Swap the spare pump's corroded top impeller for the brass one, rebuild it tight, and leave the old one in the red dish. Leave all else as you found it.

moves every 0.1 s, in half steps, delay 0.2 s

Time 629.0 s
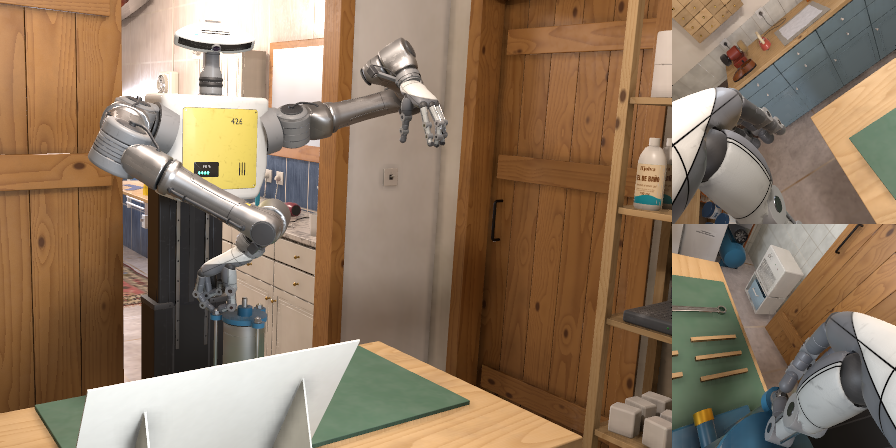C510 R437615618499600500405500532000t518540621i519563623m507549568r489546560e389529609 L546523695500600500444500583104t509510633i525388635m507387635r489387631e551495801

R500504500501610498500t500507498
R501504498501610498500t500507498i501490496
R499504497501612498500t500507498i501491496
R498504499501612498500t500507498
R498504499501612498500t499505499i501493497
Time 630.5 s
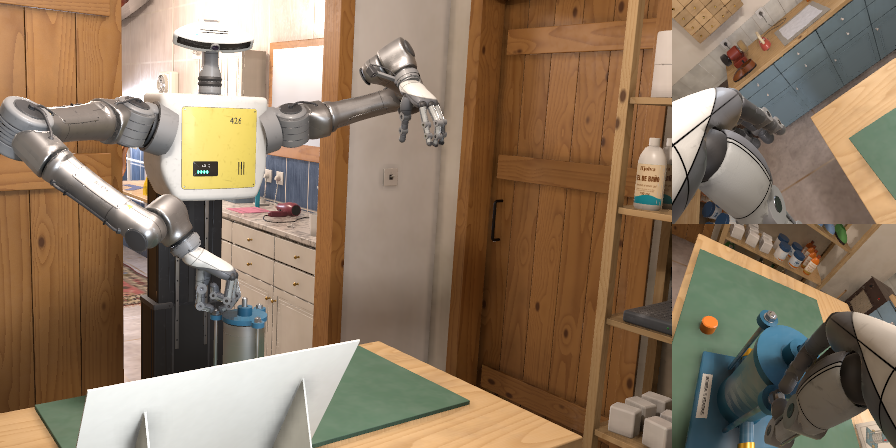C510 R437615617500600500599500511000t518538622i519562622m507547573r489545565e339522611 L546523695500600500444500583104t509510633i525388635m507387635r489387631e551494801

Rt499505499
R497498501t499505499
Rt499505499
Rt499504499
Rt499504499
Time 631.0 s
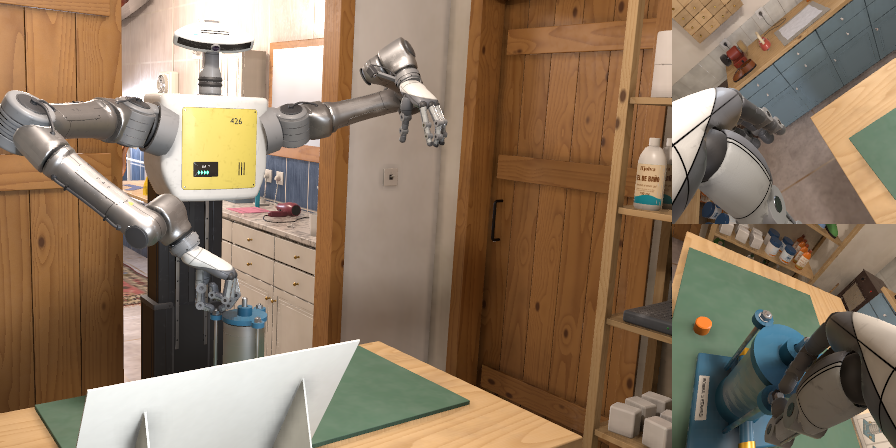C510 R437615617500600501600500508000t518539622i519562622m507547573r489545565e339519610 L546523694500600500444500583104t509510633i525388635m507387635r489387631e551494801

R499498502t499504499
Rt499504499
Rt499504499
Rt499504499i501497499
R499500502500498500500t499503499
R499502504498486499500t500501500i500499500
R501506504498468499500t500499500i499500500
R501508504500436500500i500501500
R501506504502406501500t500499500i500502500
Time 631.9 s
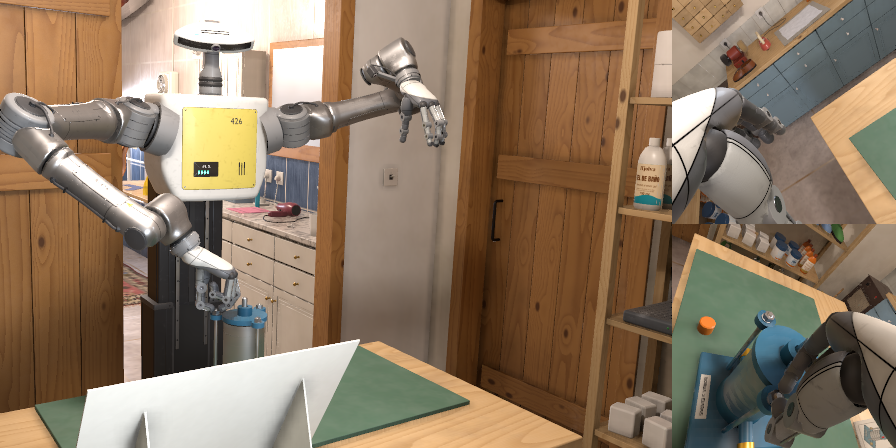C510 R437614617500600500599500515000t518539622i519562623m507547573r489545565e339521611 L546523695500600500444500583104t509510633i525388635m507387635r489387631e551494801

R501504503503390499500t500499500i500502500
R503502503501388498500t499497500i499503500
R502500505500386500500t499497500i499503500
R500498506499386502500
R501498504499386502500t500499500
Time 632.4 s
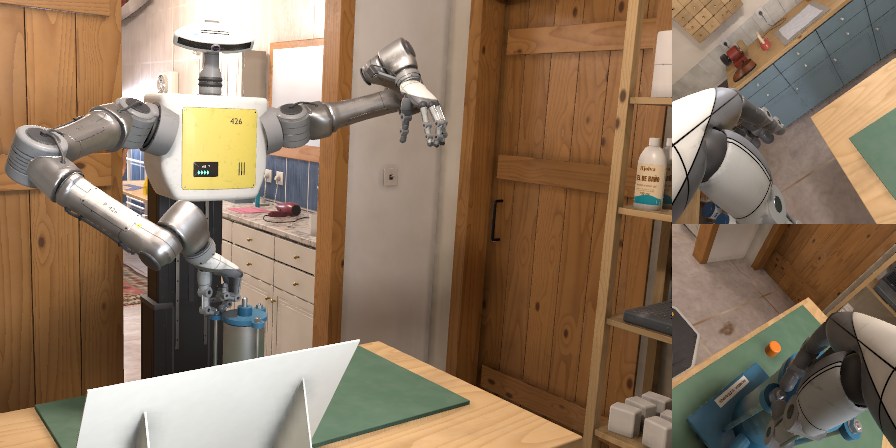C510 R438615617501600500553500585004t517536622i519566623m507548573r489545565e347536610 L546523694500600500444500583104t509510633i525388635m507387635r489387631e551495801

R499498504499388502500t500499500m500500503r500499503
R499496504499386502500m500499505r500499504
R499496504499386504500i500500501m500500505r500499505
R498498506499386504500
R496498505499392504500
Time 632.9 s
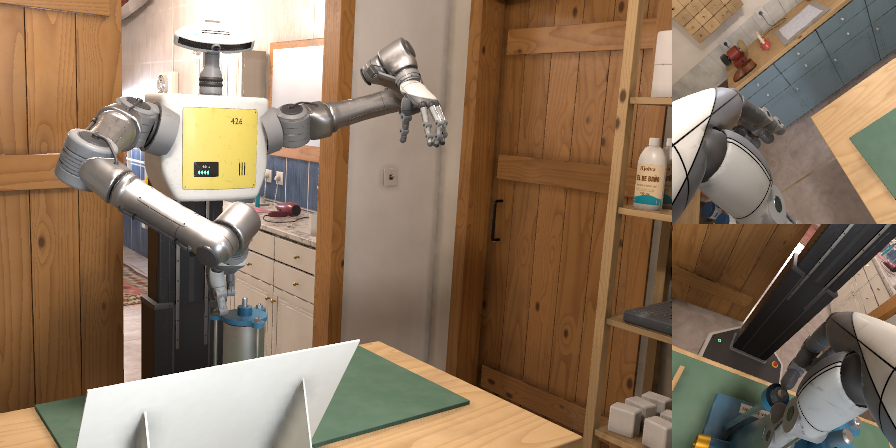C510 R438615618502600501456500590007t517534622i518567623m507547577r489544568e372536608 L546523695500600500444500583104t509510633i525388635m507387635r489387631e551494801

R495498502499428504500
R496498501499470502500
hold
hold
hold
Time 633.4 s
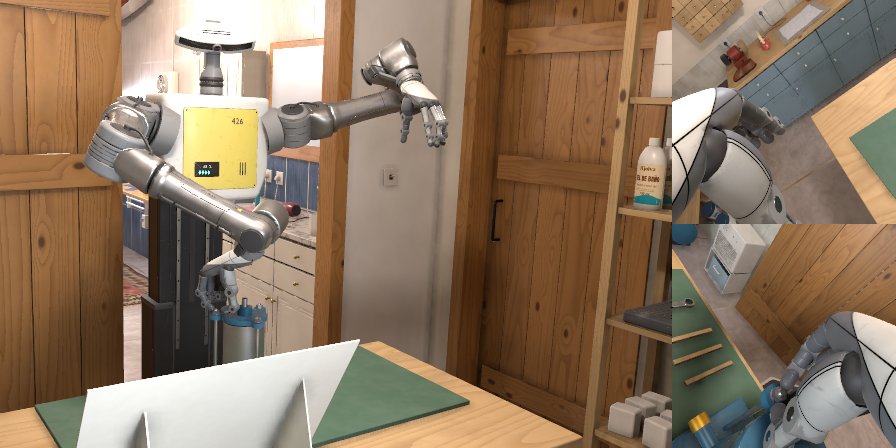C510 R438615619500600501411500547007t517534622i518568624m507547579r489544570e386531609 L547523695500600500444500583104t509510633i525388635m507387635r489387631e551494801

Ri500500499
Rt500503500i500499500m499500502r500500501
Rt501505500
R495500502i500499500
Rt501505500i500500499
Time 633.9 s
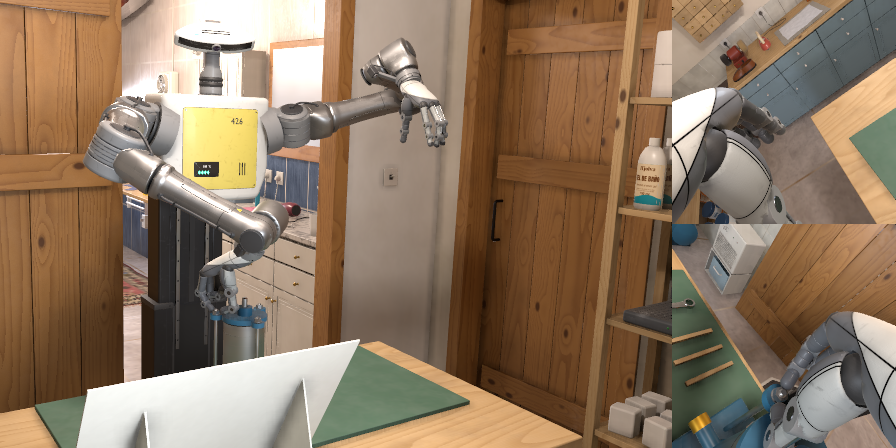C510 R438615618500600501412500547006t517535622i518568624m507547580r489544571e386532609 L547523695500600500444500583104t509510633i525388635m507387635r489387631e551494801

Rt501505500
Rt500504499i500496499
Rt502515493i503484493m500500497r500500498
Rt503525487i505475486r500500497
Rt503527486i505474484m500500496r500500497
Rt503525487i504477487m500500497r500500497
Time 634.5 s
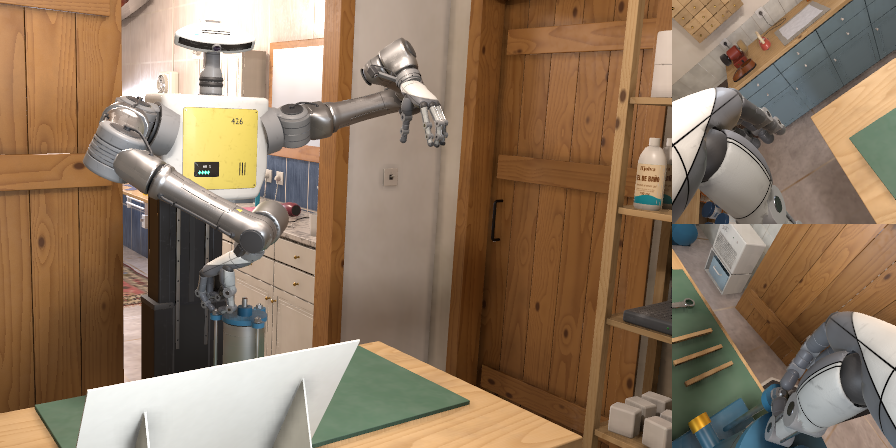C510 R438615619500600501412500547000t518541622i519566623m506547580r489544571e386532609 L547523695500600500444500583104t509510633i525388635m507387635r489387631e551494801

Rt503525487m500500497r500500497
R496500499t504528485i505475485m500500497r500500497
Rt504530484i505474483m500500497r500500497
Rt504530483m500500497r500501497
R496500499498504499500t504530483m500500497r500501497
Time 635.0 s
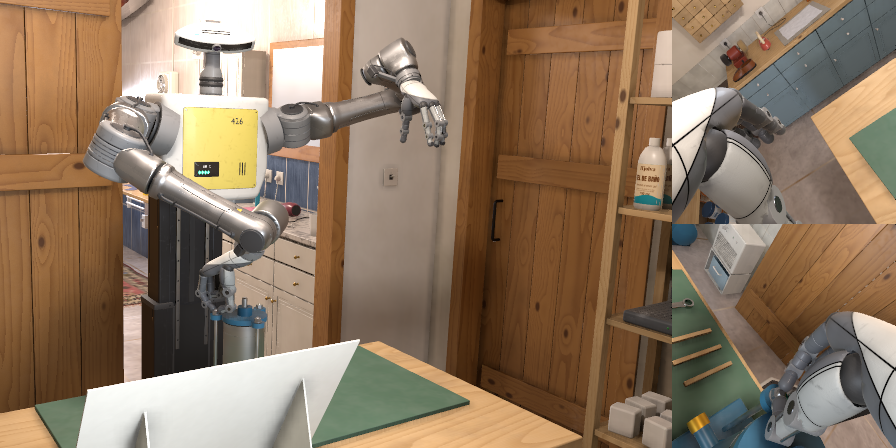C510 R438615619500600501412500547000t518541622i519564623m506547574r489544566e386532609 L547523695500600500444500583104t509510633i525388635m507387635r489387631e551494801

R496500499498512499500t504529483m500500497r500501497
R496502499500524500500t504529483m500500497r500501498
R494502498500540500500t504530483m500501498r500501498
R494502498500558500500t504530483m500501498r500501499
R495502496500570500500t504530483i506475484
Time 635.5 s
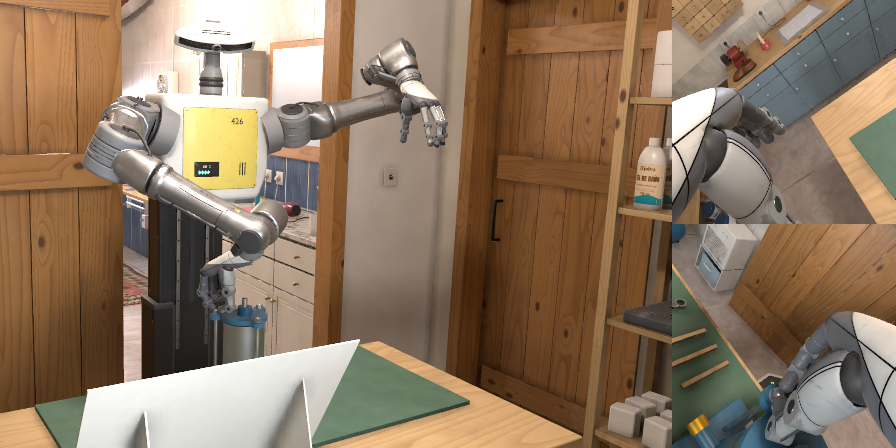C510 R438615619500600500416500554000t518541622i519563622m507547569r489545561e385532609 L547523695500600500444500583104t509510633i525388635m507387635r489387631e551494801

R494502498501576498500t504530483
R494502498499578497500t504530483
R494502498500578500500t504530483
R494502500500578500500t504530483
R494502500500578500500t504530482
